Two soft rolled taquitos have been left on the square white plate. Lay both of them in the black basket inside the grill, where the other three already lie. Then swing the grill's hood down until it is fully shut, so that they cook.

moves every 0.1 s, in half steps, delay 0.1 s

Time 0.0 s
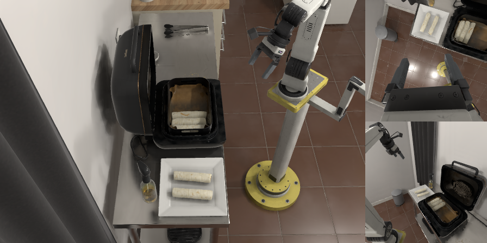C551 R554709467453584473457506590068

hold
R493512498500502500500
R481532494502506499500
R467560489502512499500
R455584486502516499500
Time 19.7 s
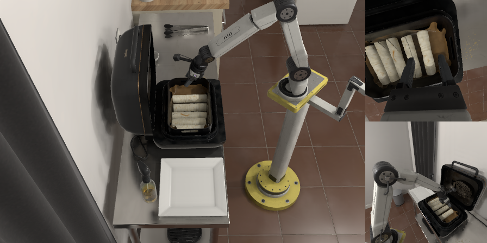C551 R496794546456589515514491599044

R475428486476530508500
R475428486477530509500
R475428486477530509500
R475428486476528508500
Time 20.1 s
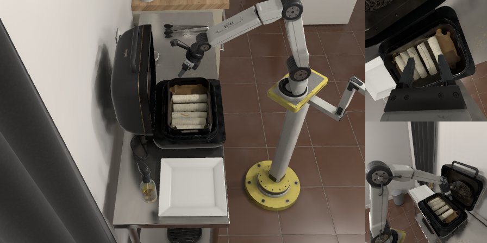C551 R491778543453588509536509593044

R473426487476528508500
R473426487477530509500
R473428487477530509500
R475428486476528508500
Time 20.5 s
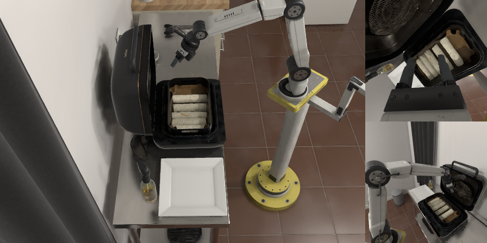C551 R486763540450586504553527580044

R473428487476528508500
R473428487477530509500
R473426487477530509500
R475426486477528509500
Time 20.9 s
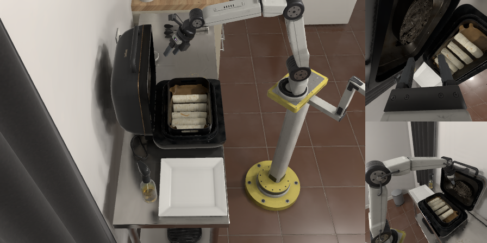C551 R480748537445583501566543561044

R473428487476528508500
R471432487476530508500
R463436487476530508500
R455444486477528509500
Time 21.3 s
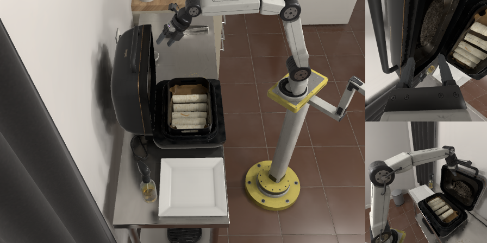C551 R474732535440580499574556538044

R445454486479528508500
R435466486479528508500
R436478487480524507500
R447486489485518506500
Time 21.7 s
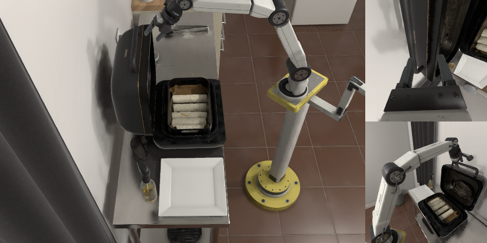C551 R463722532435576499576564512044

R465492493491512504500
hold
hold
hold
